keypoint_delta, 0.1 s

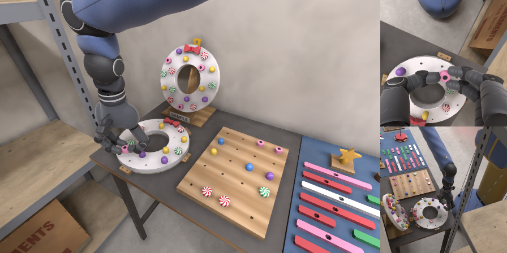R -196 396 384, -6 100 2, -98 -6 18, 11, tips 0 -18 158, 15 17 160, -15 15 160. Base. Camera 1263, 0 62 78, 100 1 0

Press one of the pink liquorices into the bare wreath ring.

R502516496489499503511501499t500508496i500492496m500494497 B500500500
